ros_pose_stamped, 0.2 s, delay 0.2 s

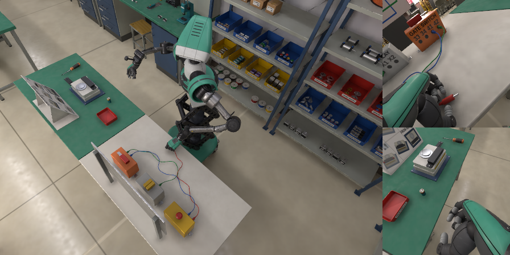R 462 -236 225, 15 55 -82, 48 -77 -42, 15, tips 17 26 106, 17 68 108, 7 43 74, -10 40 66, -21 39 59. L 271 326 3, 1 -13 -99, -96 -27 3, 15, tips 18 -26 106, 17 -68 108, 7 -43 74, -10 -40 66, -21 -39 60. Base. Camera 467 1247 1566, -20 -55 -81, -96 28 5
right_pose: {position: {x: 0.4619, y: -0.2356, z: 0.2252}, orientation: {x: -0.929, y: -0.220, z: -0.142, w: 0.262}}
right_gripper: {position: 0.0146}
right_thumb: {thumb_x: 0.0173, thumb_y: 0.0260, thumb_z: 0.1063}
right_index: {index_x: 0.0171, index_y: 0.0680, index_z: 0.1075}
right_middle: {middle_x: 0.0066, middle_y: 0.0431, middle_z: 0.0743}
right_ring: {ring_x: -0.0098, ring_y: 0.0401, ring_z: 0.0660}
right_little: {little_x: -0.0215, little_y: 0.0389, little_z: 0.0594}
left_pose: {position: {x: 0.2713, y: 0.3259, z: 0.0033}, orientation: {x: 0.797, y: -0.600, z: 0.042, w: 0.050}}
left_gripper: {position: 0.0148}
left_thumb: {thumb_x: 0.0176, thumb_y: -0.0256, thumb_z: 0.1062}
left_index: {index_x: 0.0173, index_y: -0.0676, index_z: 0.1080}
left_middle: {middle_x: 0.0065, middle_y: -0.0432, middle_z: 0.0741}
left_ring: {ring_x: -0.0096, ring_y: -0.0403, ring_z: 0.0660}
left_little: {little_x: -0.0210, little_y: -0.0390, little_z: 0.0598}
base: {forward: 0.0000, left: 0.0000, turn_left: 0.000}

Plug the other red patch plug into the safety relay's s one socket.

right_pose: {position: {x: 0.4620, y: -0.2355, z: 0.2251}, orientation: {x: -0.929, y: -0.220, z: -0.142, w: 0.262}}
right_gripper: {position: 0.0148}
right_thumb: {thumb_x: 0.0172, thumb_y: 0.0260, thumb_z: 0.1063}
right_index: {index_x: 0.0175, index_y: 0.0687, index_z: 0.1078}
right_middle: {middle_x: 0.0066, middle_y: 0.0431, middle_z: 0.0745}
right_ring: {ring_x: -0.0099, ring_y: 0.0400, ring_z: 0.0660}
right_little: {little_x: -0.0213, little_y: 0.0390, little_z: 0.0595}
left_pose: {position: {x: 0.2718, y: 0.3258, z: -0.0071}, orientation: {x: 0.797, y: -0.600, z: 0.043, w: 0.049}}
left_gripper: {position: 0.0150}
left_thumb: {thumb_x: 0.0175, thumb_y: -0.0255, thumb_z: 0.1062}
left_index: {index_x: 0.0172, index_y: -0.0676, index_z: 0.1081}
left_middle: {middle_x: 0.0065, middle_y: -0.0440, middle_z: 0.0736}
left_ring: {ring_x: -0.0097, ring_y: -0.0404, ring_z: 0.0660}
left_little: {little_x: -0.0208, little_y: -0.0389, little_z: 0.0598}
